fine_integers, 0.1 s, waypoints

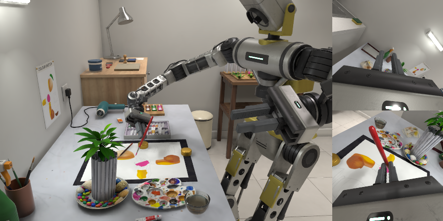R 501 -186 106, 11 86 -50, 87 16 46, 8. L 497 396 386, 96 -28 -10, -20 -86 47, 22. Base. Camera 812 762 572, -38 -86 -34, -91 40 0
50057,-18553,10578,-12893,-20339,-12531,811,49699,39568,38617,19991,2138,16900,2188,0,0,0

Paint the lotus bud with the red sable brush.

49788,-17875,11090,-12865,-20379,-12590,22,49734,39634,38610,19942,2151,16843,2188,-1,1,3
